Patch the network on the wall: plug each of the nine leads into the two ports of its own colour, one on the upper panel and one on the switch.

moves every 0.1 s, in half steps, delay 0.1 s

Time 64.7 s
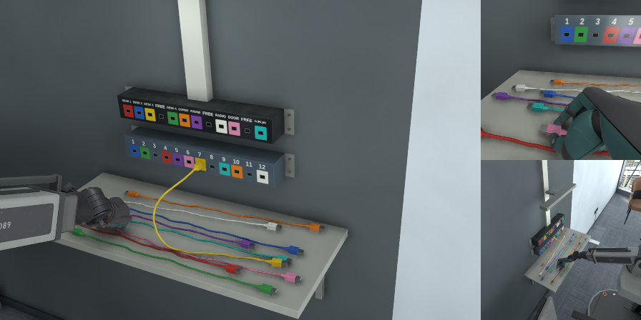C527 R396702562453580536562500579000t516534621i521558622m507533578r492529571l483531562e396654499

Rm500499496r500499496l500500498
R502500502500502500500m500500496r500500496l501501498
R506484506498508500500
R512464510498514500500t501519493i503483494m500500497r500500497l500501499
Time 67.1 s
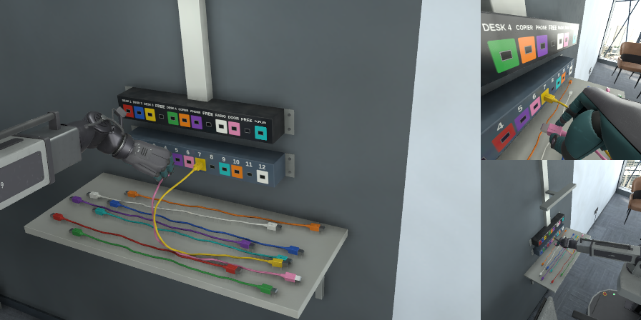C527 R442668566520583553593501463000t515534622i516558621m507533570r492528564l483531556e397626524

R522498513498510498500t503512495i501490497
Rt503510496i501492498
R502502500
Rt501509497
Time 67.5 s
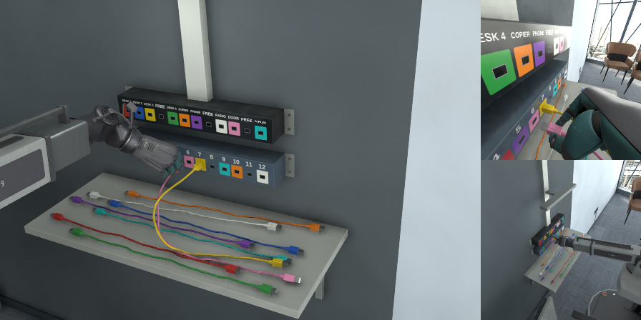C527 R447667568526583550589500455000t517535621i516560622m507533570r492528564l483531556e399626530

Rt500509497
R502500500t500510497i502490497
R508502506498500498500t500516494i502485495r500501499
R517506517496500492500i503484495
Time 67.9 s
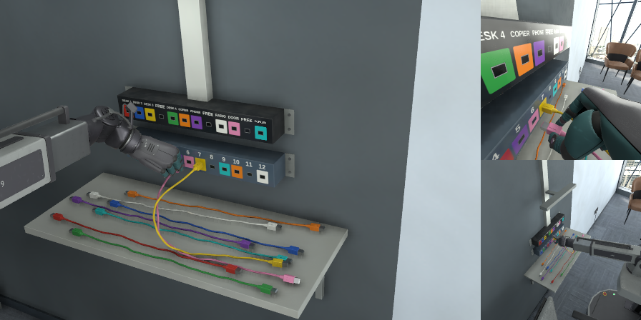C527 R447667568526583550589500455000t517534621i516560622m507533570r492528564l483531556e399626530

R519508519496500492500
R513504516
R510500512500500498500
R508500512t502516494
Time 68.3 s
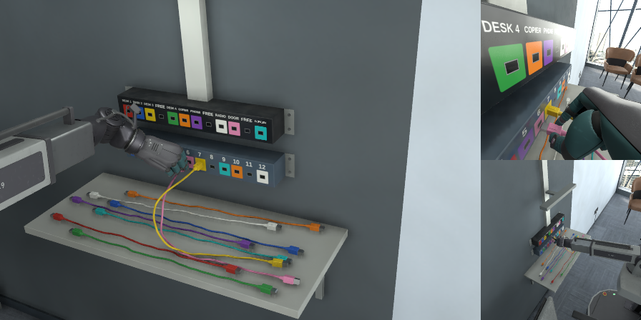C527 R450668571529583548589495455000t516535621i518559622m507533570r492529564l483531556e401628534

R506500508
R504500506t504518492i501480493
Rt505521491i502476491
Rt506525488i504473489
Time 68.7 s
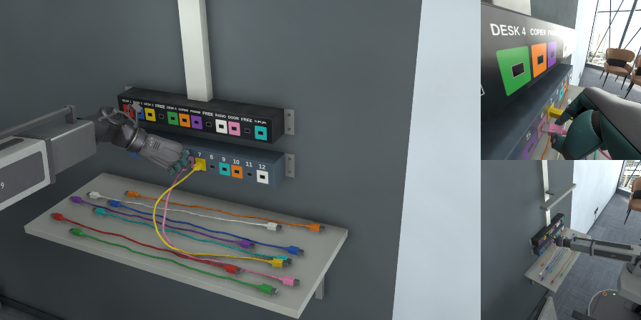C527 R451668572530582548589494455000t514536621i517560622m507533570r492529564l483531556e401628535

Rt507528485i506469486
R504502506500502502500t508532482i506465483
R504500510502506502500i506464482
R504498514502510502500
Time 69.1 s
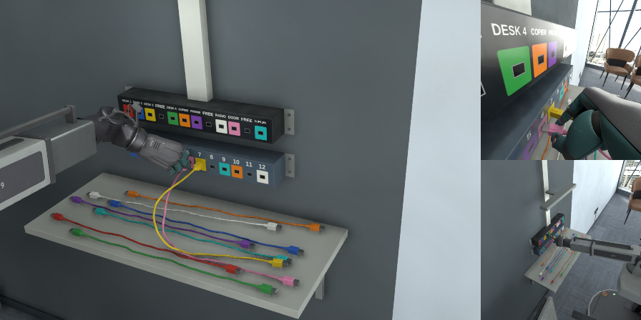C527 R451668573530582548589495454000t514536621i517560622m507533570r492529564l483531556e402628535

Rt510532482
Rt511531482i507465483
hold
hold
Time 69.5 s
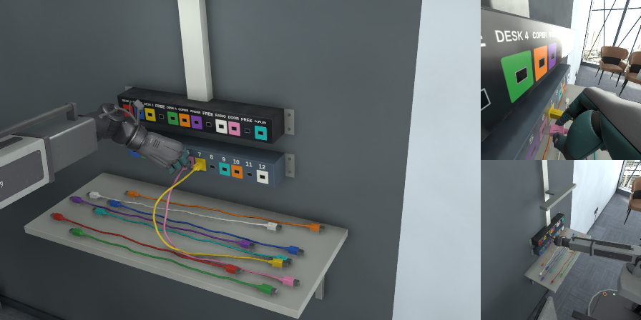C527 R451667573531582547587496450000t511537620i516560622m507533570r492529564l483531556e402627538

R500502498
R496500490500500500500
R496500486
R496500486t507525487i506471488r500500498
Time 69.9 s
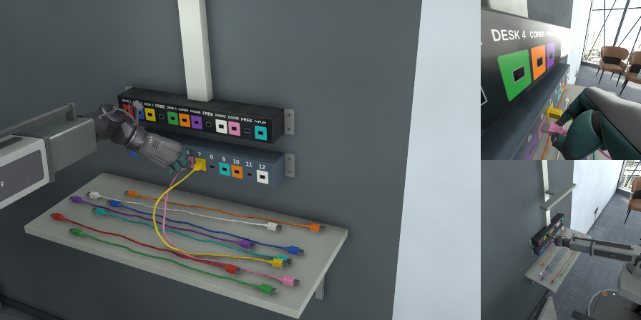C527 R451668572531582547587496450000t516537621i516560622m507533570r492529564l483531556e401627537

R498500490t503517493i504480493m500499499l501500499
Rt500513495i502483495l501500500
Ri502483495
Ri500482494
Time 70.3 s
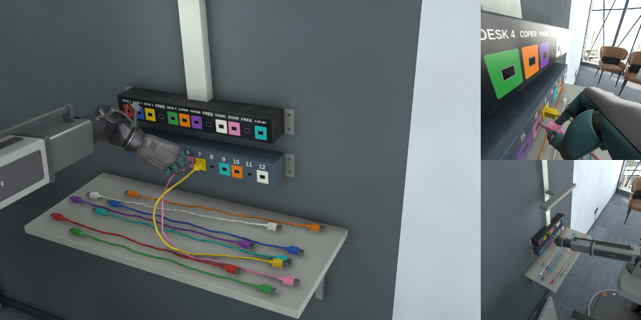C527 R450667570531582547587496450000t521536621i519560622m507532569r492529563l483531556e400627535

Rt499516493i502485495m500501500
R502502502496498502500
R502502502490494502500
R502504504488490500500
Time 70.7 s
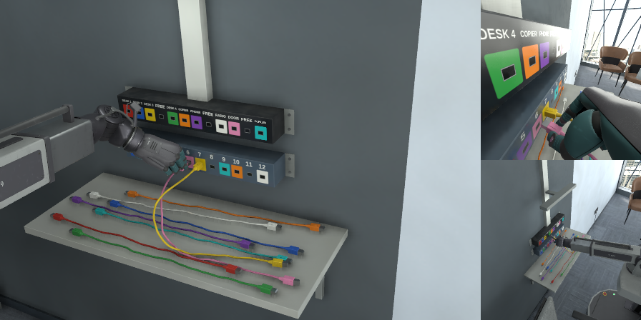C527 R450668570531583547587495451000t520535621i516559622m507532569r493529563l483531556e400627535

R500504504488490500500
R500504502492494500500
Rt499515494l500500501
R502500500
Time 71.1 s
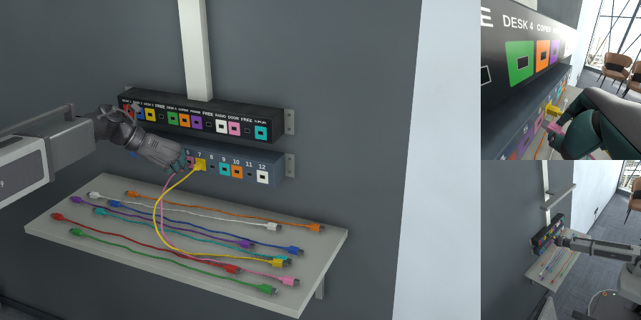C527 R450668571528586542590492456000t519535621i516560622m507533570r493529563l483531556e401627536

hold
hold
Rt499515494i503483495
hold
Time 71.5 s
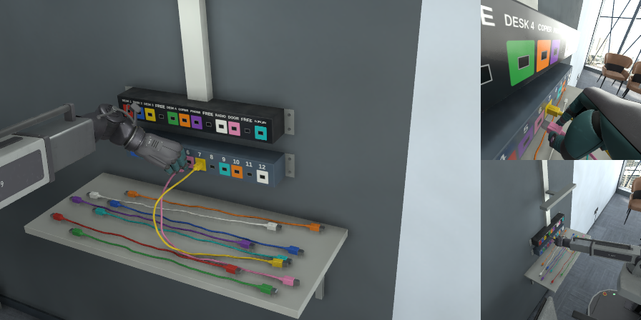C527 R450668571528586542590492456000t519535621i516560622m507533570r492529563l483531556e401627536

R504500498
R504500500
R506500504
R506500508t500517493i502485495
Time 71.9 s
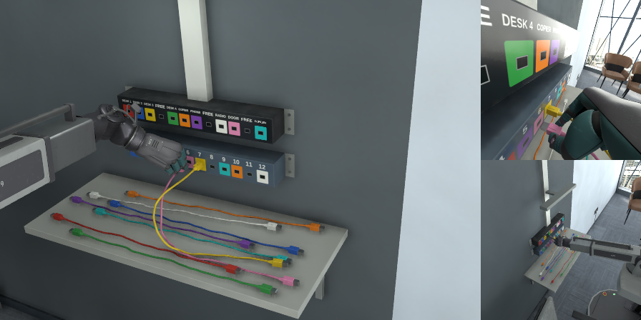C527 R450668571528586542590492456000t517534622i517558622m507533570r492529563l483531556e401627536

R508500510
R508500510
hold
Rt502521491i503482494l501500501
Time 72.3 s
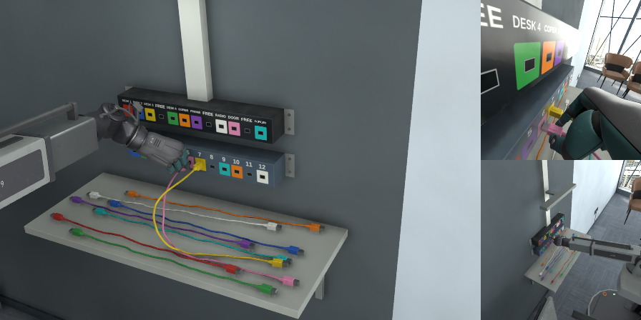C527 R451668572528586542590492456000t515534621i516558621m507533570r492529563l483531556e402627538

Rt504525489i504479492
R502502504t505528487i505475490
Rt505531484i505471487
R502502502t506533482i506468485
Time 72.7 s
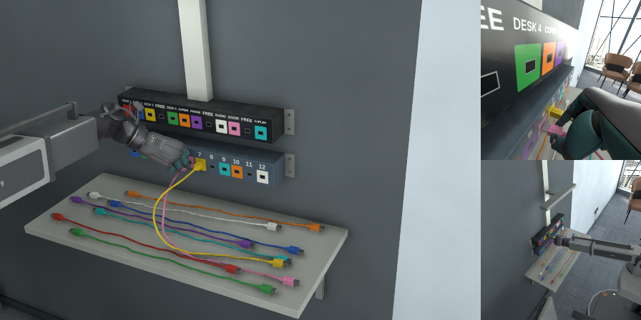C527 R451668572528586542590492456000t515535621i516558622m507533570r493529563l483531556e402627538

R498500496t507534480i507466483
R496500488
R494500486t505531484i505470486
R496500488t504523490i504478492m500500499l501500500
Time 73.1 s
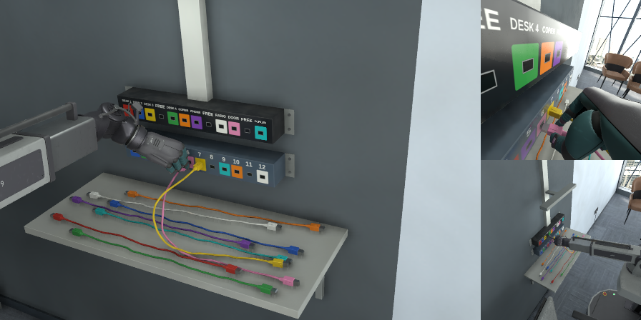C527 R451668571528586542590492456000t515535621i516558622m507533570r493529563l483531556e401627537

R498500494t503516493i502485495
hold
Ri502486496l500500501
Rt502518493r499500499
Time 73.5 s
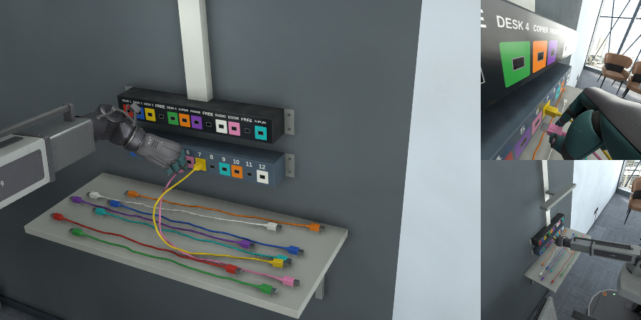C527 R450668570528586542590492456000t516534621i516558621m507532569r493529563l483531556e401627535

R504500500500502502500
R506500500506504506500
R508498502510504510500
R508498502510504510500
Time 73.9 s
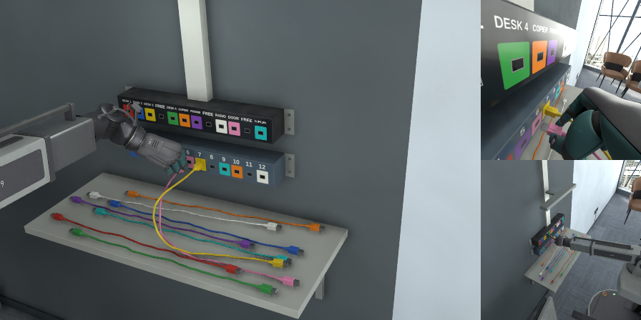C527 R450668570528586542589494455000t516534621i516558621m507532569r492529563l483531556e402626535

R506498502508504508500
hold
R504500500
hold
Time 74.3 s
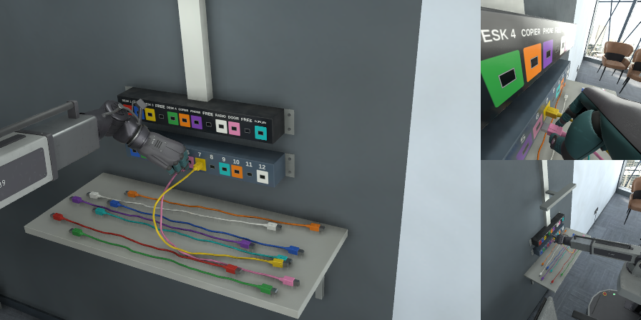C527 R451668570524585547588501453000t516534621i516558621m507532569r492529563l483531556e404625534

hold
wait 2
R504500504
R506500506
R508500510
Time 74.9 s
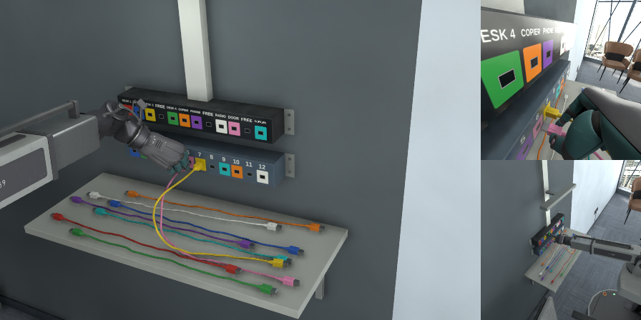C527 R451668571524585547588501453000t516534621i516558621m507532569r492529563l483531556e404625535

R508500510
R506500508
Rt504522491i503482494m500500501
Rt506525489i504479492
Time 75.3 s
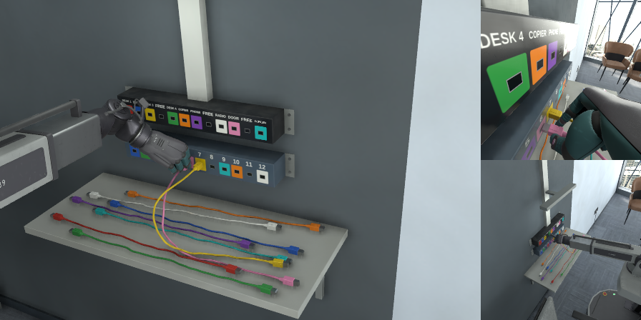C527 R452667572524585546588501453000t514534621i516558622m507532569r492529563l483531556e405625536

Rt506528486i505475490
R504502504t507532482i506470486
R500500496t507535480i507467484
R496500490
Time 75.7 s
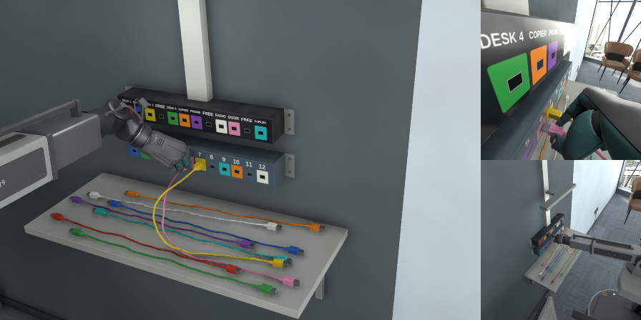C527 R452667572524585546588501453000t515535621i516558622m507532570r492529563l483531556e405625536

R496500488t506531483i506470486m500500499
R496500488t505524489i504478492l501500500
Rt503517493i502486495
Rt503517493
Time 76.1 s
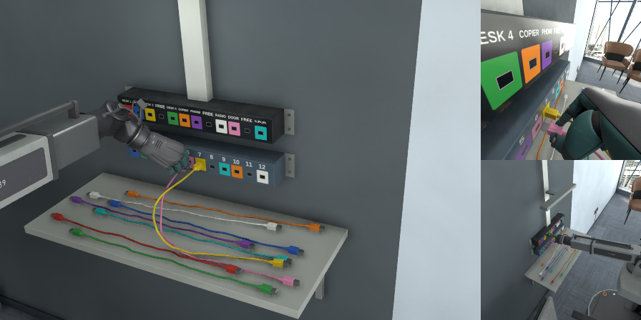C527 R451667570524585547588501453000t516535621i516559622m507532570r492529563l483531556e404625534

Rl501500501
Rt502516494i503484495
hold
R498500506496502496500
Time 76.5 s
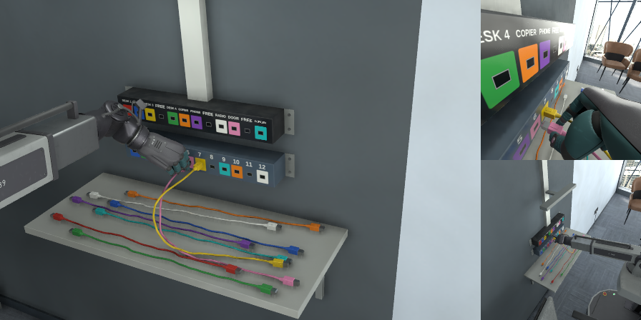C527 R451667569524585547588501453000t517536621i516560622m507532569r492529563l483531556e404625534

R494500512494502492500
R496500512
hold
hold
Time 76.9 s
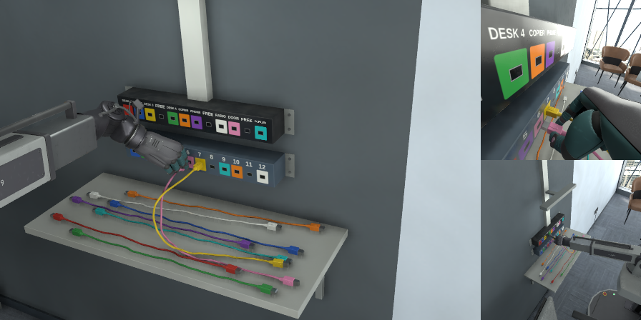C527 R450667571527585544588497452000t517536621i517560622m507532569r492529563l483531556e402625536

hold
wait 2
R506502508
R508502514
R508500510
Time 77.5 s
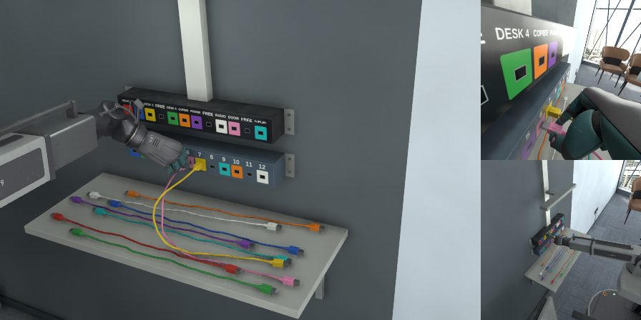C527 R451668572527585544588497452000t517536621i517560622m507532569r492529563l483531556e402626537

hold
hold
hold
hold
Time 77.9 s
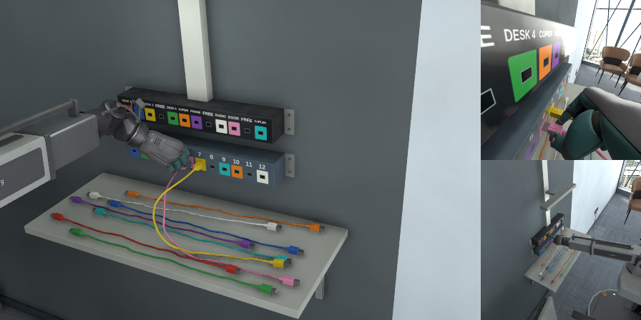C527 R451667573527585544588497452000t517536621i517560622m507532569r492529563l483531556e403626538

R502500506502506500500
R502502512506512502500
R503502516506516502500t502517493i502481494
R505502516504516504500t503520491i503477492
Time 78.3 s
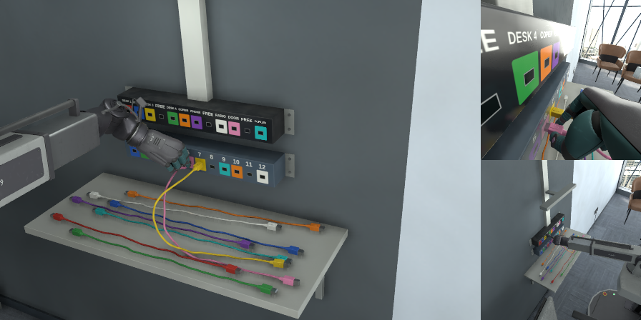C527 R451667574529585545585499447000t516536621i517561622m507532569r492529563l483531556e403626540

R505502518502516504500t504523489i505473490
R507502518502514504500t505526487i505469487
R507502520502512502500t506528485i505466484
R507504522502510502500t509531482i508463482
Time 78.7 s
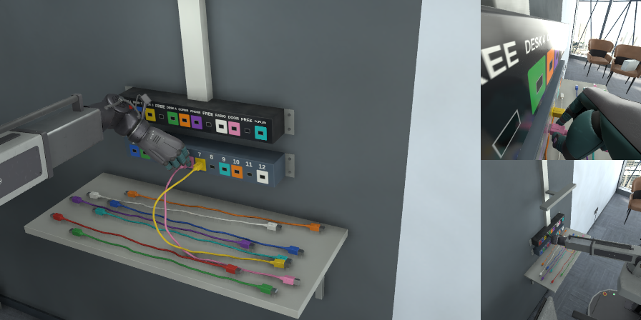C527 R452667576532585542578501438000t513538620i516561622m507532569r492529563l483531556e403625546

R507504520t507530484
Rt507529484
hold
hold
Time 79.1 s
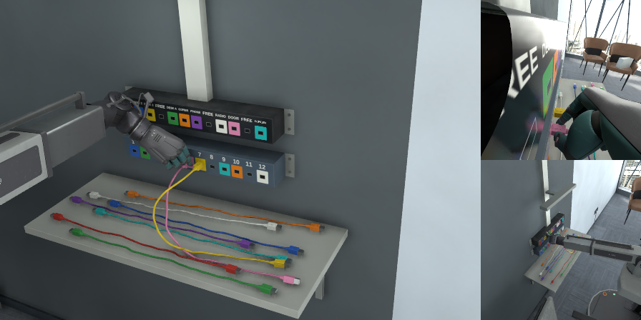C527 R452667577533585541576502435000t510539619i516562622m507532569r492529563l483531556e404625549

hold
hold
hold
hold
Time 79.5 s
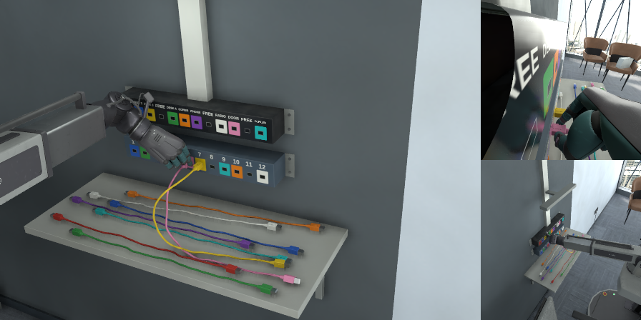C527 R452667577533585541576502435000t510540619i516562622m507532569r492529563l483531556e404625549

hold
hold
hold
hold
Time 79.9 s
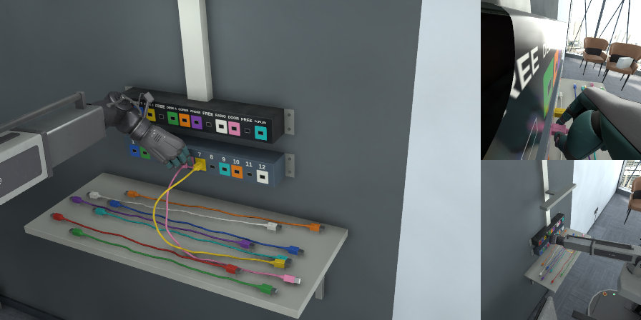C527 R452667577533585541576502435000t510540619i516562622m507532569r492529563l483531556e404625549

hold
hold
hold
hold
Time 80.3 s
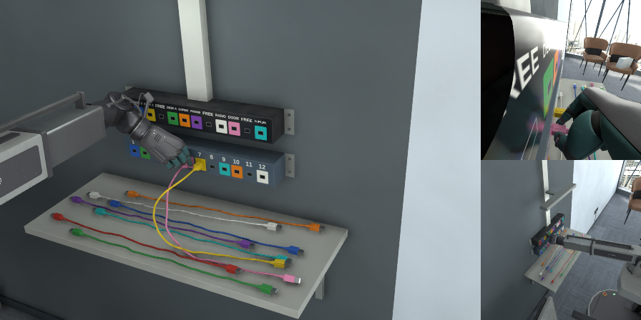C527 R452667577533585541576502435000t510540619i516562622m507532569r492529563l483531556e404625549

Rt510528485
hold
hold
hold
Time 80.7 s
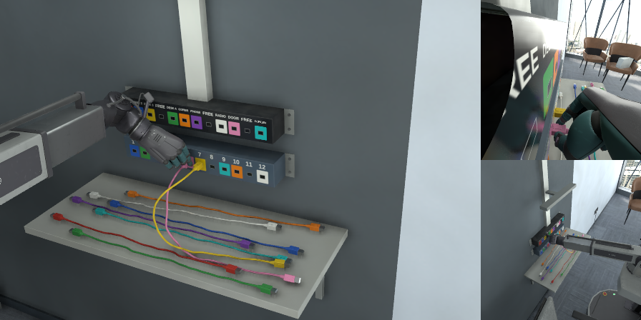C527 R452667577533585541576502435000t511540619i516562622m507532569r492529563l483531556e404625549

R502502502500486498500
R500502494498472494500t508522489i506470488l500500501
R500500492496470494500t502508497i502490498r500500499
R500500492496476496500t498501499i500501500r501500500l501500500
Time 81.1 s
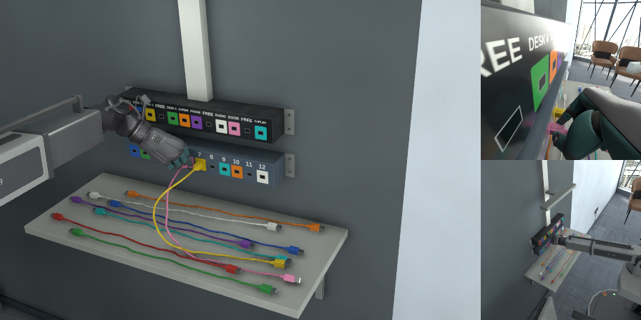C527 R452667576530584544583499445000t514538620i516562622m507532569r492529563l483531556e403626545

R500500494498486498500t497501499r500501500l501500500
R500496492t497501499i500501500r499500500
R494482486500498500500t498501499i500501500r499500500
R487468478500496500500t498499499i499503500
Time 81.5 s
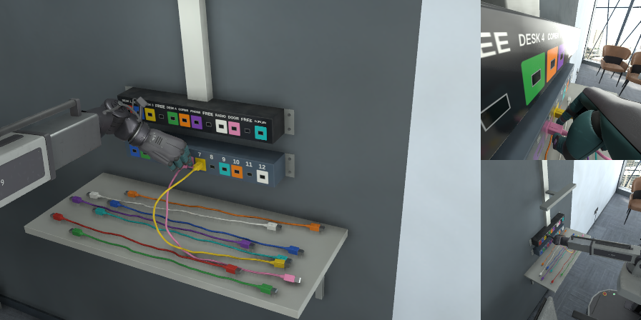C527 R452667575528584546588497452000t512536620i516564622m507532569r492529564l483531556e403626540

R469466475500486500500t499498499i499504500
R455478483500476500500t501496500i499502500m500500503r500500503l500501504
R446502498502468502500t503493502i500503500m500502511r500499506l500500505
R446524512502464502500i500501500m500501508r500501509l500500510
